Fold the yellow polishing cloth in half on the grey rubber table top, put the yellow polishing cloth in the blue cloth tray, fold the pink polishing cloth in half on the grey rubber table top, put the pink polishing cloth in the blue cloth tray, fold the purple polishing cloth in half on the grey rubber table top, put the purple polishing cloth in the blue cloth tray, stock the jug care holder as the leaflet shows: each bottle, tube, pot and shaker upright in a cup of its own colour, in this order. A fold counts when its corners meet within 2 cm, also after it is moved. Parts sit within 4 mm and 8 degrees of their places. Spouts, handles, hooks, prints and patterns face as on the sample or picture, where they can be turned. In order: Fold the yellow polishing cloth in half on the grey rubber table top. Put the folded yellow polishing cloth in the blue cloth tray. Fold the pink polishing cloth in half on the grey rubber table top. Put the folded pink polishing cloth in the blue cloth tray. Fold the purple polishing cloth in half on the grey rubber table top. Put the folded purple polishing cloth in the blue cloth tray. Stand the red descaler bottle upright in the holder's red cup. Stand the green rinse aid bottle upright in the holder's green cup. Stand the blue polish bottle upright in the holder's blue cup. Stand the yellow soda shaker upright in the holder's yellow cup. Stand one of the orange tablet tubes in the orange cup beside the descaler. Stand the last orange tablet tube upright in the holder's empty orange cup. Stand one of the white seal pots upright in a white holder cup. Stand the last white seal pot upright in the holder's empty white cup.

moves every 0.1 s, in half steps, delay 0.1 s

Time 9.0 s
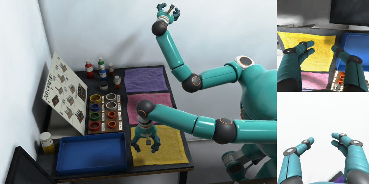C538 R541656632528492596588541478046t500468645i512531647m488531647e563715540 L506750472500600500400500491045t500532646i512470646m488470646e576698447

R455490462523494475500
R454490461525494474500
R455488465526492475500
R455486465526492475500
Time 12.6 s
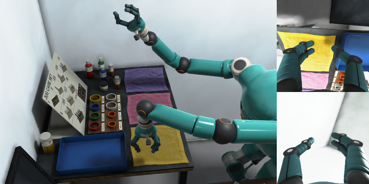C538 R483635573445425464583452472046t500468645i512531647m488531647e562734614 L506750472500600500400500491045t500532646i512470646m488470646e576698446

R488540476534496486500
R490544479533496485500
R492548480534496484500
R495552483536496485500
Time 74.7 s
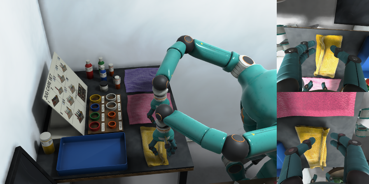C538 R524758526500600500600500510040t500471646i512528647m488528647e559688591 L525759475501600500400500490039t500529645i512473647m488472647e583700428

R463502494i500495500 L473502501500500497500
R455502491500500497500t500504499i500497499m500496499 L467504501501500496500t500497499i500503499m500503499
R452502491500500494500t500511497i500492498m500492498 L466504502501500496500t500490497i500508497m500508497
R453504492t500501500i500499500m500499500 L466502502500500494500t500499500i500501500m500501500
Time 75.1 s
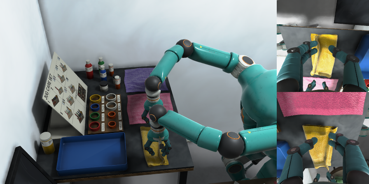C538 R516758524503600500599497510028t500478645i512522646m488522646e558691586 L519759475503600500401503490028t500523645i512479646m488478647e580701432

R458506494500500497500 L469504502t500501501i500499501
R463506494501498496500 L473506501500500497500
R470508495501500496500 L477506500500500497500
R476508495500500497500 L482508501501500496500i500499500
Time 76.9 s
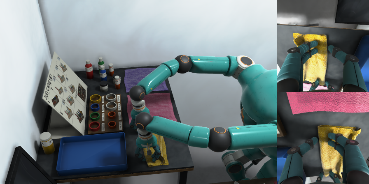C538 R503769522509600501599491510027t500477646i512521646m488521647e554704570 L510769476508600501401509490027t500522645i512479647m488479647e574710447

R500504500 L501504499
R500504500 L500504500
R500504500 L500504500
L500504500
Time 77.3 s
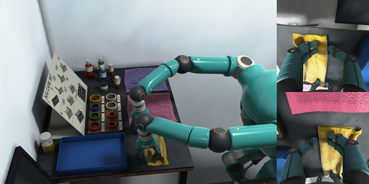C538 R503769522509600501599491510027t500477646i512521646m488521647e554705570 L510770476509600501401509490027t500522645i512479647m488479647e574710447

R500504500 L500504500
R500504500 L500504500
R501504501 L500504500
hold
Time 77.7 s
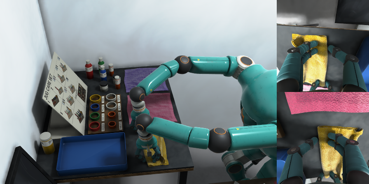C538 R503770522509600501599491510027t500477646i512521646m488521647e554705570 L510771476509600501401509490027t500522645i512479647m488479647e574710447

R500502500m500501500 Lm500499500
hold
hold
R503502500t500505500i500496500m500495500 L501502501t500495500i500505500m500505500
R506502500 L504500501
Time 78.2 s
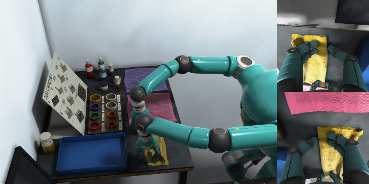C538 R504770522509600501599491510026t500478645i512520646m488520646e554705571 L510771476509600501401509490025t500522645i512479647m488480647e574710447

R506500500t500505500i500496500 L506500500i500505500m500505500
R506500500t500505500i500496500m500495500 L506500500t500495500i500505500m500505500
R506502500t500505500i500496500m500495500 L506502500t500495500i500505500m500505500
R506502500t500505500i500496500m500495500 L507502502t500495500i500505500m500505500
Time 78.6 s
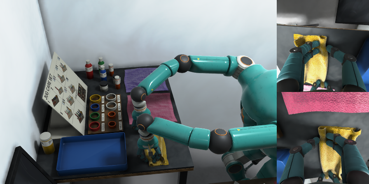C538 R505770522509600501599491510016t500483646i512516646m488515647e554704572 L511771476509600501401509490016t500517645i512484647m488484647e574710445

R506502500t500506500i500496501m500495500 L507502502t500495500i500505500m500506500
R507502502t500506500i500496501m500495500 L506504500t500495500i500505500m500506500
Rt500507499i500496500m500495500 L503502500t500495500i500505500m500505500
Rt500506499i500495500m500495500 Lt500495500i500505500m500506500
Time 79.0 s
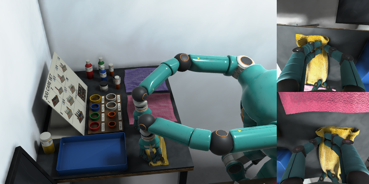C538 R506770522509600501599491510005t500488646i512511647m488510647e554703573 L513771476508600501401509490004t500511646i512489647m488490647e575710443

R500504500t500506500i500495500m500495500 Lt500495500i500505500m500506500
Rt500505500i500495500m500494500 L500504500t500493499i500506499m500507499
Rt500506499i500494499m500493499 Lt500497499i500507499m500505499
Rt500501499i500493499m500492499 L497504500i500507499m500503498
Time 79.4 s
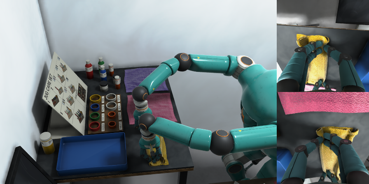C538 R506770522509600501599491510000t500491647i512509648m488509648e554703574 L513771476508600501401508490001t500510647i512492647m488492648e575710443

Rt500507497i500494498m500493497 Li500507499
R497504500t500513494i500490496m500489495 Lt500490496i500506497m500507497
R497504500t500519491i500486494m500486493 Lt500485493i500510495m500511496
Rt500520490i500486493m500485492 Lt500480491i500513493m500515494
Rm500485493
Lt500481491
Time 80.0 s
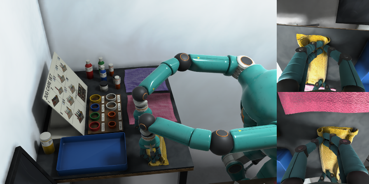C538 R506770522509600501599491510000t500492647i512508648m488507648e554703574 L513771476509600501401509490000t500509647i512494647m488494647e575710443

hold
L500502500
R500498500 L500498500
R501492501 L500492500
R503484500500500503500 L503482500501500501500
R506476500 L506474500
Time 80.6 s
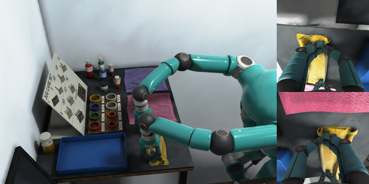C538 R507769522509600501599491510000t500492646i512508647m488507648e554702574 L513770476508600501401508490000t500509647i512494647m488494647e575708442

R508468500501500504500 L508468500500500503500
R511464500500502506500 L510464502
R518460502 L514458500499500504500
R523454503500500503500 L518454502500500506500
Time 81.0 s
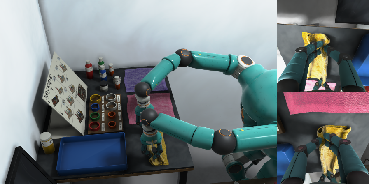C538 R508763522506600501599494510000t500492646i512508647m488507648e555698577 L514763476507600501401507490000t500509647i512494647m488494647e576705440

R528452503499500504500 L521454502
R530452502499500504500 L524454502500500503500
R527456502500500503500 L524456502499500504500
R521458502500498503500 L524456502
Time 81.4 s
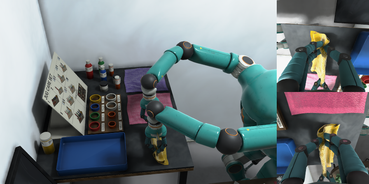C538 R515751523502600500600498509000t500492646i512508647m488507648e558689583 L519752477503600500401503490000t500509647i512494647m488494647e580698434

R513458502500494503500 L523460503500496503500
R504462504500490503500 L520462506500490503500
R497464508500488500500 L520464512500486500500
R494464514500484500500 L519464517501484499500
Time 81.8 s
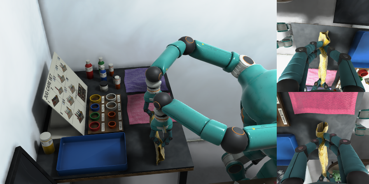C538 R517743524500600500599500515000t500492646i512508647m488507648e560685585 L524743478500600500401500485000t500509647i512494647m488494647e583693432

R491466520500482500500 L518466524501484499500
R488468522500482500500 L516468529500482500500
R488474522500482500500 L515474530499482499500
R490478521500482500500 L515480530499482499500
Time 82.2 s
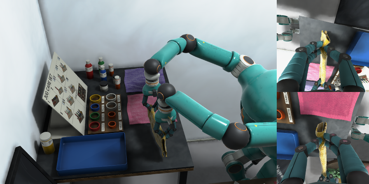C538 R515736527500600500597500526000t500492646i512508647m488507648e560684587 L527737482500600501403500474000t500509647i512494647m488494647e583690434

R487484518500482500500 L514484529500482500500
R488488517501482501500 L514488526500482500500
R488492514501482501500 L512490524500482500500
R488492514500484500500 L514492526500482500500
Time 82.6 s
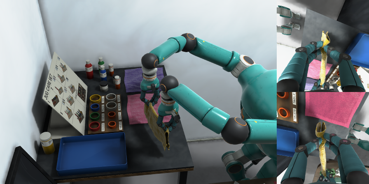C538 R512732532500600500591500541000t500492646i512508647m488507648e561683588 L531733489501600500409500460000t500509647i512494647m488494647e583687438

R488494514500484500500 L512492527500482500500
R486494514500482500500 L511494526500484500500
R486494514500482500500 L509494527501484499500
R487494513500482500500 L511494528501482499500
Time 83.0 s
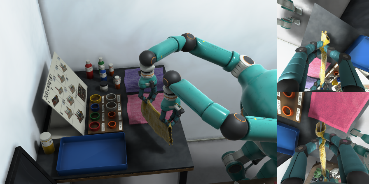C538 R509730535500600500585500552000t500492646i512508647m488507648e560684588 L533731495500600500415500448000t500509647i512494647m488494647e582685441

R486494511500482500500 L511494528500482500500
R486496511500484500500 L509496527500484500500
R487498510500486500500 L507498524500484500500
R489498508501486501500 L505498523500486500500
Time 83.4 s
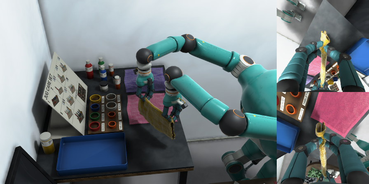C538 R506729538500600500578500563000t500492646i512508647m488507648e560685587 L535730501501600500422501437000t500508647i512494647m488494647e582684444

R490500507501488501500 L504498518500488500500
R491500506500492500500 L505500514500492500500
R493500504500494500500 L504500510500494500500
R494500503500494500500 L501500507500496500500
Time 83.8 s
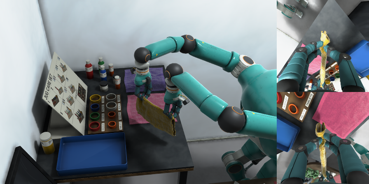C538 R504729539500600500573500569000t500492646i512508647m488507648e560685587 L536730505500600500427500431000t500508646i512494647m488494647e582683447

hold
hold
hold
hold
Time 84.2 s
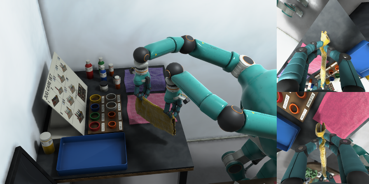C538 R504729539500600500571500570000t500492647i512508647m488507648e560686586 L536730506500600500428500430000t500508646i512494647m488494647e582683447

hold
hold
hold
L500500500500498500500
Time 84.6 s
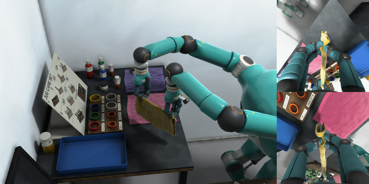C538 R504729539500600500571500570000t500492647i512508647m488507648e560686586 L536730506500600500428500430000t500508646i512494647m488494647e581683447

hold
hold
B501500501
B510497508
B524492519
